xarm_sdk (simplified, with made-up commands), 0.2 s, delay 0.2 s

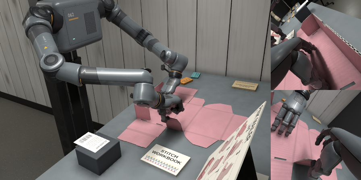R 659 -77 72, 10 28 -96, 29 91 29, 27, tips 17 16 108, 27 76 109, 6 44 75, -13 40 67. L 541 77 17, 0 -3 -100, -3 100 -3, 96, tips 17 11 122, 29 -106 123, 6 -107 125, -18 -107 121. Base. Camera 1089 -875 627, -55 72 -43, 81 58 -8
right.set_servo_cartesian([658.8, -76.8, 72.1, 162.9, 0.4, 162.1])
right.set_gripper_position(243)
right.move_thumb(16.9, 16.1, 107.6)
right.move_index(26.7, 76.4, 109.0)
right.move_middle(5.6, 43.7, 75.0)
right.move_ring(-13.1, 40.2, 66.6)
left.set_servo_cartesian([540.9, 76.8, 16.6, -178.3, 0.2, -178.0])
left.set_gripper_position(850)
left.move_thumb(17.1, 10.8, 121.7)
left.move_index(29.1, -106.1, 123.4)
left.move_middle(5.6, -107.4, 124.6)
left.move_ring(-18.0, -107.2, 121.2)
base.move(0.0, 0.0, 0.0)

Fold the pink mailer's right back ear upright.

right.set_servo_cartesian([662.0, -77.0, 67.2, 162.9, 0.3, 162.1])
right.set_gripper_position(244)
right.move_thumb(17.2, 16.4, 107.7)
right.move_index(26.7, 76.4, 109.3)
right.move_middle(5.6, 43.8, 75.4)
right.move_ring(-13.1, 40.2, 66.7)
left.set_servo_cartesian([540.1, 77.3, -3.8, -181.1, -1.2, -177.7])
left.move_thumb(17.1, 8.2, 122.4)
left.move_index(28.8, -106.3, 123.4)
left.move_middle(5.6, -110.9, 125.6)
left.move_ring(-17.7, -107.1, 121.3)
